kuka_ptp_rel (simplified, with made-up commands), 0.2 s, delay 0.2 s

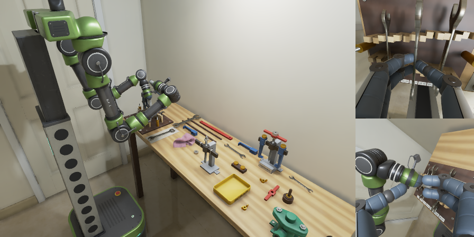R joints 7 2 116 100 -97 84, 486 -38 1138, 32 84 -45, 49 -55 -68, 23, tips 0 -21 130, 12 19 130, -12 19 130. L joints -11 6 110 35 -105 114, 477 93 954, 0 10 -100, 0 -100 -10, 0, tips 0 8 144, 12 -7 146, -12 -7 147. Torso joints 694. Base. Camera -190 -1183 1679, 51 70 -50, 80 -60 -2

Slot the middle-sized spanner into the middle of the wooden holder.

R: PTP_REL {A1 0.00, A2 0.03, A3 -0.05, A4 0.00, A5 0.00, A6 0.00}
R: GRIP(23.0)
L: PTP_REL {A1 -0.04, A2 0.20, A3 -0.29, A4 -0.12, A5 -0.12, A6 0.10}
